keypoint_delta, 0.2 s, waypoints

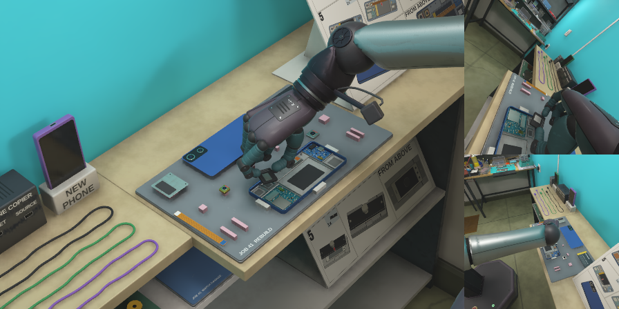R -2 797 892, -26 97 1, -83 -22 -51, 11, tips 18 28 106, 17 65 108, 6 43 69, -10 41 61, -21 40 55. Camera 834, -4 64 76, 100 6 0

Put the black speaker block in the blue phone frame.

R520499513510500490511503508t500500499i500499499m500500500r500500500l500500500
